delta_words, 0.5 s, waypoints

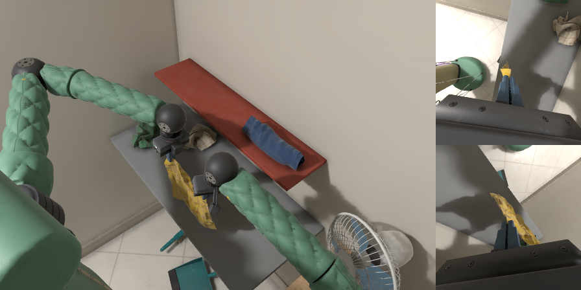R -36 864 609, -22 94 26, -95 -16 -25, 2. L -160 863 765, -12 98 13, 79 1 62, 2. Base. Camera 1164, 0 72 69, 100 0 0

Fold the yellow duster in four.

R left 44 down 17 near 38 tipnear 6 ccw 1 tipleft 7 close 2 L left 48 down 17 near 32 tipnear 8 ccw 1 tipleft 7 close 1 B500500500
